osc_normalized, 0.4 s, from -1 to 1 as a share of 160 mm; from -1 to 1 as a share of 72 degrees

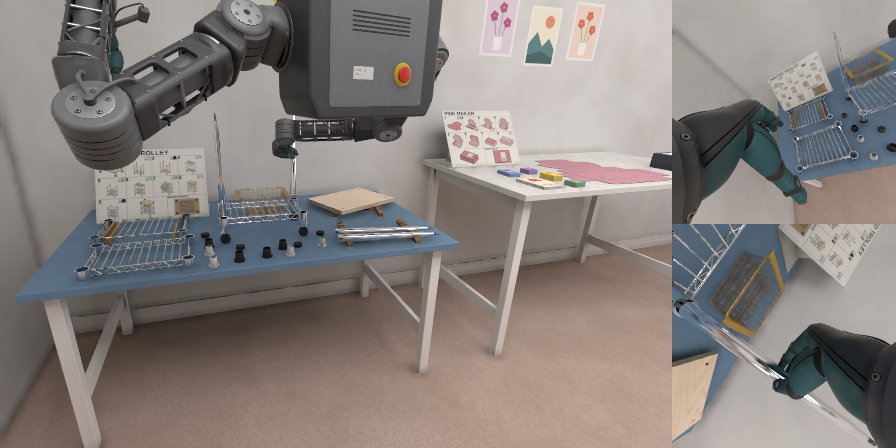R 643 -162 267, 43 -84 -35, 80 53 -28, 15, tips 16 31 124, 20 61 126, 4 61 125, -12 59 122. L 295 458 500, 0 0 -100, -100 0 0, 96, tips 15 12 123, 21 -106 124, 4 -106 125, -13 -107 122. Base. Camera -744 535 529, 78 -52 -34, -55 -84 2

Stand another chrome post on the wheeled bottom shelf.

[0.058, -0.017, -0.096, -0.005, 0.002, 0.005, 0.99, -0.009, 0.000, 0.000, 0.000, 0.000, 0.000, 0.000, 0.000, 0.000, 0.000, 0.000, 0.000, 0.000, 0.000, 0.000, 0.000, 0.000, 0.000, -1.00, 0.000, 0.000, 0.000, 0.000, 0.000, 0.000, 0.000, 0.000, 0.000, 0.000, 0.000, 0.000, 0.000, 0.000, 0.000]
